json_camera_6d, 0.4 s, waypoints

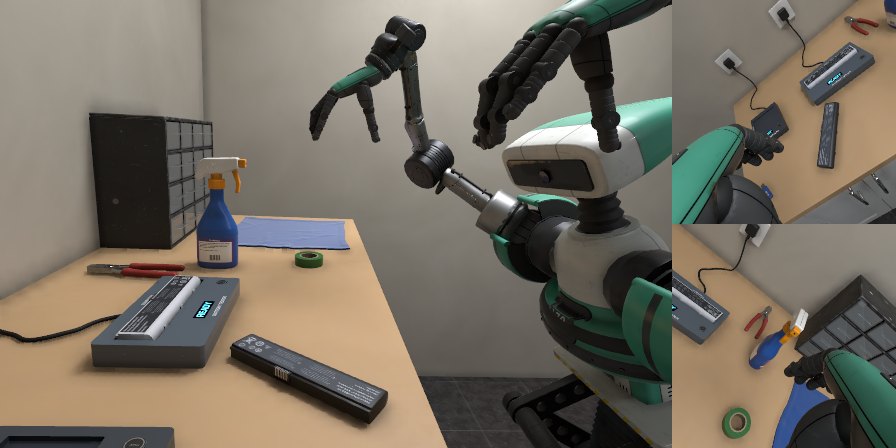R 19 -174 779, -5 97 22, -100 -4 -5, 96, tips 15 -12 123, 21 106 124, 4 106 125, -13 107 122, -28 104 102. L 194 -80 363, -5 97 22, 100 3 5, 96, tips 15 12 123, 21 -106 124, 4 -106 125, -13 -107 122, -28 -104 102. Camera 278, 5 -97 -22
{"right": {"position": [0.019, -0.174, 0.779], "rotation": [0.046, 0.220, -0.974, -0.998, -0.035, -0.055], "gripper": 0.096, "thumb": [0.015, -0.012, 0.123], "index": [0.021, 0.106, 0.124], "middle": [0.004, 0.106, 0.125], "ring": [-0.013, 0.107, 0.122], "little": [-0.028, 0.104, 0.102]}, "left": {"position": [0.194, -0.080, 0.363], "rotation": [-0.045, -0.220, 0.974, 0.998, 0.035, 0.054], "gripper": 0.096, "thumb": [0.015, 0.012, 0.123], "index": [0.021, -0.106, 0.124], "middle": [0.004, -0.106, 0.125], "ring": [-0.013, -0.107, 0.122], "little": [-0.028, -0.104, 0.102]}}

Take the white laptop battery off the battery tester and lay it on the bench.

{"right": {"position": [0.019, -0.174, 0.779], "rotation": [0.046, 0.220, -0.974, -0.998, -0.035, -0.055], "gripper": 0.096, "thumb": [0.015, -0.012, 0.123], "index": [0.021, 0.106, 0.124], "middle": [0.004, 0.106, 0.125], "ring": [-0.013, 0.107, 0.122], "little": [-0.028, 0.104, 0.102]}, "left": {"position": [0.193, -0.080, 0.363], "rotation": [-0.045, -0.220, 0.974, 0.998, 0.035, 0.054], "gripper": 0.086, "thumb": [0.015, 0.012, 0.123], "index": [0.017, -0.106, 0.124], "middle": [0.004, -0.062, 0.110], "ring": [-0.013, -0.065, 0.116], "little": [-0.026, -0.080, 0.109]}}
